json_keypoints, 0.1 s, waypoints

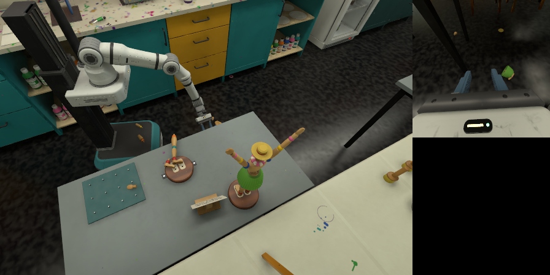R 652 -116 437, 27 -73 -63, -94 -35 1, 47. Base. Camera 522 -1020 1662, 7 57 -82, 99 -11 1
{"arm": {"points": [620.1, -27.6, 512.0, 683.6, -103.9, 436.7, 621.0, -127.1, 437.1]}, "base": [0.0, 0.0, 0.000]}

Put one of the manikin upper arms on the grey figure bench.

{"arm": {"points": [620.8, -26.9, 468.2, 684.2, -103.2, 392.9, 621.7, -126.4, 393.3]}, "base": [-1.0, 0.0, 0.000]}
